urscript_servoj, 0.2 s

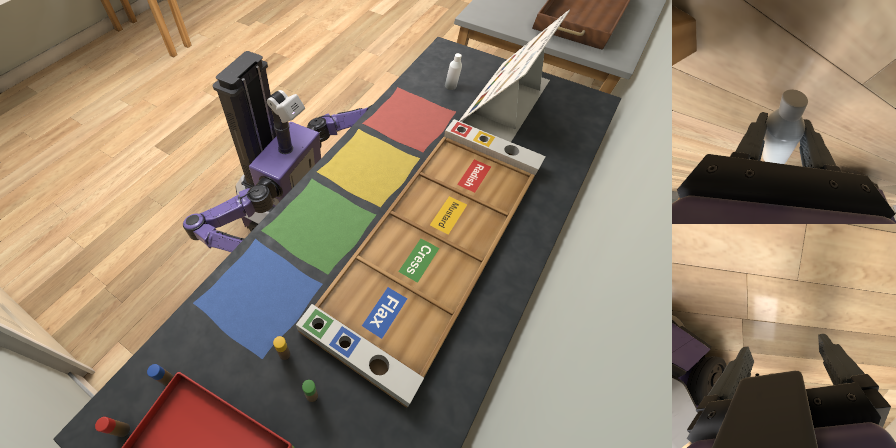R joints 96 128 94 135 -44 -122 36, 246 -480 254, 0 0 -100, 23 -97 0, 94. L joints 105 49 34 65 100 95 -15, 480 451 88, -39 -10 -92, 26 -97 0, 45. Torso joints 8. Base. Camera 923 -988 1800, -30 47 -83, 86 50 -3
servoj([1.6720, 2.2394, 1.6440, 2.3601, -0.7671, -2.1368, 0.6331]) # right
rq_move(0) # right
servoj([1.8271, 0.8487, 0.5968, 1.1298, 1.7535, 1.6549, -0.2581]) # left
rq_move(132) # left
set_torso([0.008])
set_base([0.000, 0.000, 0.0000])

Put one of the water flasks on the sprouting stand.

servoj([2.0697, 1.0273, 0.5178, 1.4261, 1.6236, 1.6154, -0.1183]) # left
rq_move(159) # left
set_base([0.000, 0.000, 0.0001])
